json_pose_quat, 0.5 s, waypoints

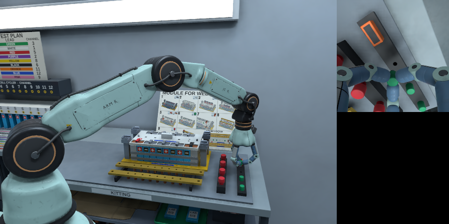R 440 -484 55, 0 1 -100, -87 -50 0, 10, tips 0 -13 132, 11 6 132, -12 7 132. Base. Camera -453 -438 526, 93 25 -28, 25 -97 -3
{"arm": {"position": [0.440, -0.484, 0.055], "rotation": [0.002, -0.866, 0.500, 0.003], "gripper": 0.010, "thumb": [0.000, -0.013, 0.132], "index": [0.011, 0.006, 0.132], "middle": [-0.012, 0.007, 0.132]}, "base": [0.000, 0.000, 0.000]}

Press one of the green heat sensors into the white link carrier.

{"arm": {"position": [0.458, -0.390, 0.148], "rotation": [0.002, -0.866, 0.500, 0.004], "gripper": 0.000, "thumb": [0.000, -0.001, 0.124], "index": [-0.005, -0.003, 0.119], "middle": [0.005, -0.003, 0.119]}}
